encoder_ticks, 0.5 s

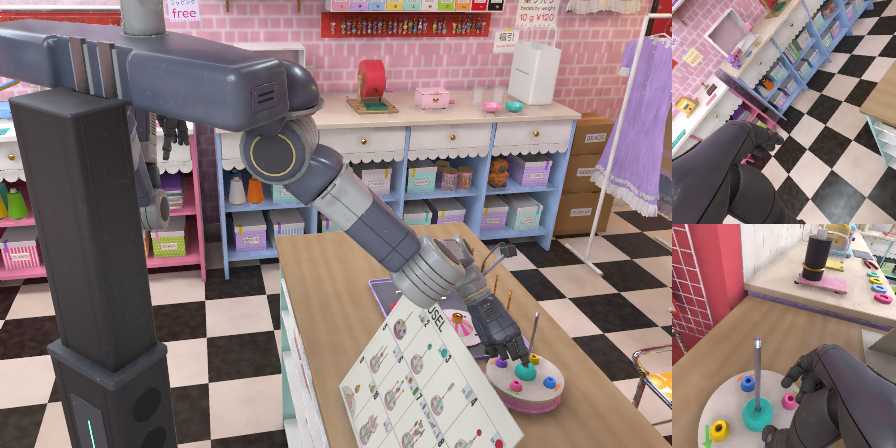R joints 65 51 -99 61 15 -87 164, 435 -540 101, 33 -35 -88, -72 -69 0, 30, tips 15 16 124, 15 78 125, 7 44 74, -10 40 66, -22 39 60. L joints 21 27 11 122 1 -113 -9, 411 369 359, 0 0 -100, -92 -39 1, 96, tips 15 12 123, 21 -106 124, 4 -106 125, -13 -107 122, -28 -104 102. Torso joints 757. Base. Camera -587 -718 858, 77 46 -44, 53 -85 3
2782,2625,922,2743,2216,1064,3911,30,15,16,124,15,78,125,7,44,74,-10,40,66,-22,39,60,2287,2355,2174,3440,2058,768,1948,96,15,12,123,21,-106,124,4,-106,125,-13,-107,122,-28,-104,102,757,0,0,2048

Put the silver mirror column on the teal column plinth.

2793,2579,971,2845,2140,1001,3843,30,15,16,124,15,78,126,7,44,74,-10,40,66,-21,39,60,2288,2356,2174,3440,2058,766,1947,96,15,12,123,21,-106,124,4,-106,125,-13,-107,122,-28,-104,102,756,0,0,2048
